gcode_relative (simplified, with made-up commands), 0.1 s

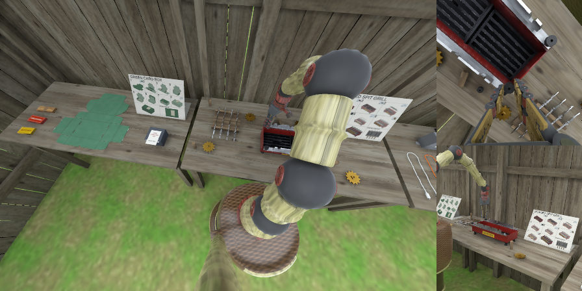R 534 -249 160, 0 1 -100, -41 91 1, 25. Base. Camera 41 177 922, 46 -9 -88, -18 -98 0

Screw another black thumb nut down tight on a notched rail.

G91 G1 X-9.8 Y-21.9 Z0.1 A0.0 B0.0 C5.2 S0.2
